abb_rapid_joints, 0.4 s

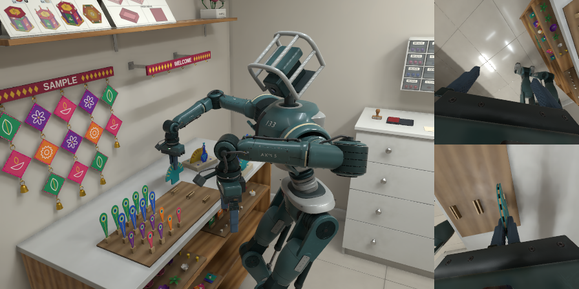R joints 97 59 -111 95 -88 75 -15, 475 -334 903, 0 0 -100, 76 -65 0, 6. L joints -7 109 17 111 111 -91 25, 362 408 1081, 0 0 -100, 0 -100 0, 110. Torso joints 397. Base. Camera 534 1223 1632, -16 -91 -37, -98 19 -3
T_ROB_R: MoveAbsJ [97.1,58.9,-110.7,95.0,-87.7,75.1,-14.7], vmax, fine, tool0;
T_ROB_R: g_MoveTo 6.2;
T_ROB_L: MoveAbsJ [-7.5,109.0,16.9,111.1,110.8,-91.2,25.5], vmax, fine, tool0;
T_ROB_L: g_MoveTo 110.0;
Set_torso [397.3];
Set_base [0.0,0.0,0.0];

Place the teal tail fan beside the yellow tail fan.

T_ROB_R: MoveAbsJ [97.3,70.8,-109.6,91.7,-88.0,76.9,-26.1], vmax, fine, tool0;
T_ROB_R: g_MoveTo 0.2;
Set_base [-0.1,0.2,0.0];
